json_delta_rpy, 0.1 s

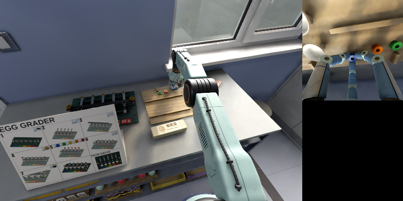R 710 -149 28, 7 -2 -100, 62 79 3, 15, tips 0 -16 145, 14 7 145, -14 7 145. Base. Head -15 48. Camera 46 190 704, 65 -17 -74, -26 -97 0

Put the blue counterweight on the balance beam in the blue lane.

{"arm": {"position": {"x": 0.1, "y": 0.2, "z": 0.7}, "grip": 0.00, "thumb": {"thumb_x": 0.0, "thumb_y": -2.0, "thumb_z": 1.1}, "index": {"index_x": 2.4, "index_y": 1.4, "index_z": 1.9}, "middle": {"middle_x": -2.4, "middle_y": 1.9, "middle_z": 2.3}}}
